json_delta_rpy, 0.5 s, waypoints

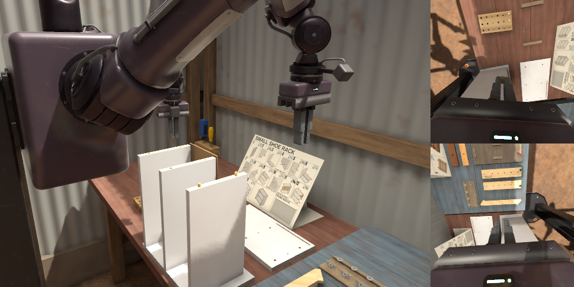R 450 -272 511, 1 -1 -100, -100 -3 -1, 7. L 444 315 373, 1 0 -100, 97 -25 1, 6. Base. Camera -72 -705 711, 54 78 -31, 82 -57 1

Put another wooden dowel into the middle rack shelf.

{"right": {"position": {"x": -0.4, "y": -0.5, "z": 0.2}, "rotation": {"roll": 0.1, "pitch": -0.1, "yaw": 0.0}, "grip": 0.08}, "left": {"position": {"x": -7.4, "y": -111.7, "z": 64.0}, "rotation": {"roll": 0.0, "pitch": 0.2, "yaw": -37.4}, "grip": 0.00}, "base": {"forward": 0.2, "left": -0.2, "turn_left": 0.0}}
